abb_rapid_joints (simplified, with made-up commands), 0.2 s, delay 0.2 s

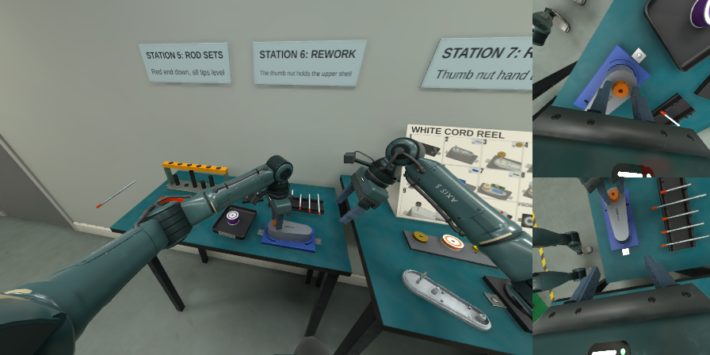R joints 65 29 -48 81 -98 96 -48, 538 -116 171, -1 44 -90, 100 2 0, 78. L joints 65 14 -62 71 59 -101 -14, 541 76 73, 1 0 -100, 88 47 1, 35. Torso joints 403. Base. Camera 116 19 529, 82 18 -55, 21 -98 0
T_ROB_R: MoveAbsJ [64.8,28.7,-47.8,80.7,-97.6,96.4,-48.2], v10, fine, tool0;
T_ROB_R: g_MoveTo 78.0;
T_ROB_L: MoveAbsJ [64.8,13.8,-61.9,71.3,59.2,-100.5,-13.6], v10, fine, tool0;
T_ROB_L: g_MoveTo 35.2;
Set_torso [403.2];
Set_base [0.0,0.0,0.0];

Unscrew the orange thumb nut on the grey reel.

T_ROB_L: MoveAbsJ [65.7,14.4,-63.5,71.5,60.7,-99.6,-28.8], v40, fine, tool0;
Set_base [-0.2,-0.1,0.0];
